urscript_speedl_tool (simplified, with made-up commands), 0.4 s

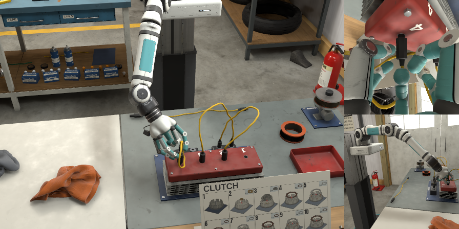R 26 992 1068, 57 70 -42, 81 -58 13, 35, tips 0 -31 147, 26 -8 108, 14 20 146, 12 -17 93, -23 -7 147. Base. Camera 1164, 0 61 79, 100 0 0

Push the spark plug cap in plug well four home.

speedl(in_tool([0.000, 0.000, 0.000, 0.00, 0.00, 0.00]), a=5)
rq_move(215)
set_thumb([0.000, 0.000, 0.000])
set_index([0.000, 0.000, 0.000])
set_middle([-0.027, -0.039, -0.005])
set_ring([0.000, 0.000, 0.000])
set_little([0.044, 0.014, -0.005])
set_base([0.000, 0.000, 0.000])
